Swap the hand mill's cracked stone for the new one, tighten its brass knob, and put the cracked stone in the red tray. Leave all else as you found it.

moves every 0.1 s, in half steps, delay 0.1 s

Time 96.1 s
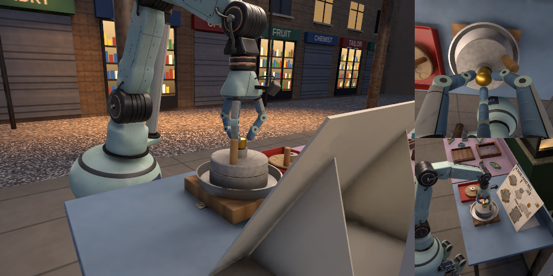C513 R523533395500600500404500473033t500475646i521513646m479512647e464439452

R500500500500388500500
R500500500500390498500i501500501
R500500500500388498500
R500500500500388500500
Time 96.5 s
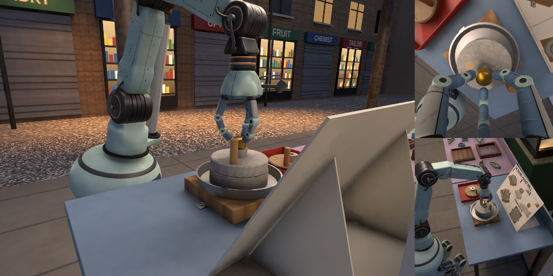C513 R523533395500600500455500411035t500475646i522513646m477513647e464439452

R500500500498390500500
R500500500498390500500
R500500500500390500500
R500500500500388500500
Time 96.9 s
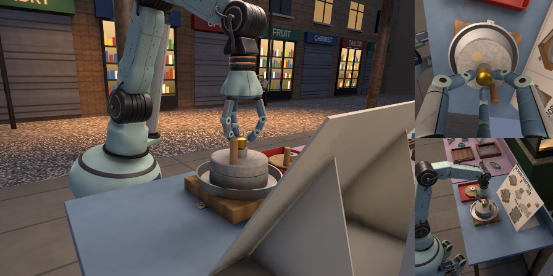C513 R523533395500600500536499407035t500475646i522513647m477513647e464439452

R500500500500388500500
R500500500500390500500
R500500500500392500500
R500500500500390500500
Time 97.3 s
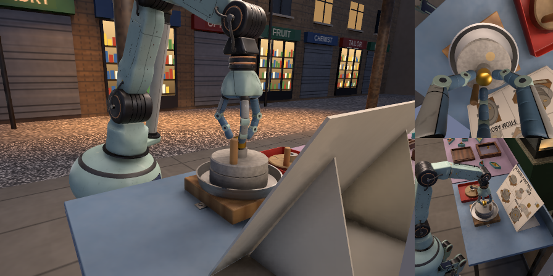C513 R523533395500600500594500465035t500475646i522513647m477513647e464439452

R500502500498392500500
R500508500498404500500
R500514500500420500500
R500512500500454500500
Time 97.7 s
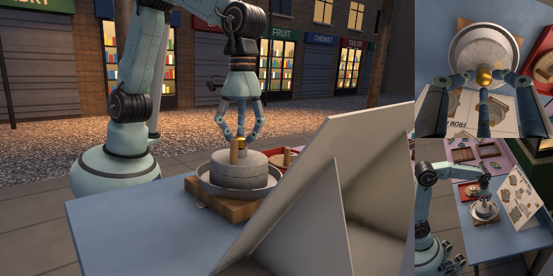C513 R523533395500600500591500542035t500475646i522513647m477513647e464439452

R500504500500484500500
hold
hold
hold
